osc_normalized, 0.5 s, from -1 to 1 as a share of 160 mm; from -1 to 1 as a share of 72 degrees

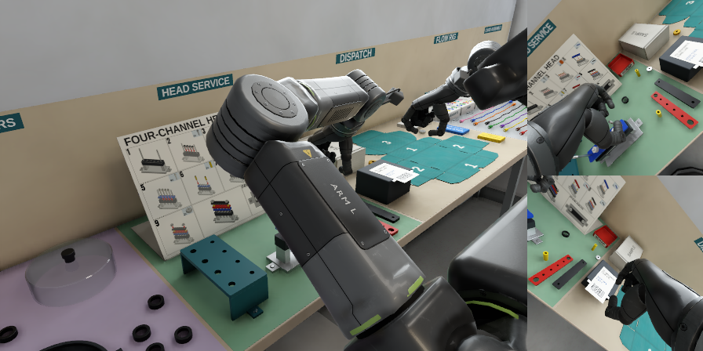R 445 -422 1051, 0 0 -100, 98 18 0, 13, tips 17 27 106, 18 67 108, 6 43 74, -10 40 66, -21 39 59. L 489 -134 1030, -4 -7 -100, -97 25 2, 15, tips 18 -26 107, 17 -68 108, 6 -43 74, -10 -40 66, -22 -40 59. Base. Camera -10 476 1390, 70 -57 -43, -64 -77 -4

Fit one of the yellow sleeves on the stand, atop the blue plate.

[0.004, 0.000, 0.003, 0.000, 0.000, 0.000, 0.73, 0.000, 0.000, 0.000, 0.000, 0.000, 0.000, 0.000, 0.000, 0.000, 0.000, 0.000, 0.000, 0.000, 0.000, 0.000, -0.068, -0.389, -0.544, -0.006, -0.008, -0.057, 0.68, 0.000, 0.000, 0.000, 0.000, 0.000, 0.000, 0.000, 0.000, 0.000, 0.000, 0.000, 0.000, 0.000, 0.000, 0.000, 0.000, 0.000, 0.000]
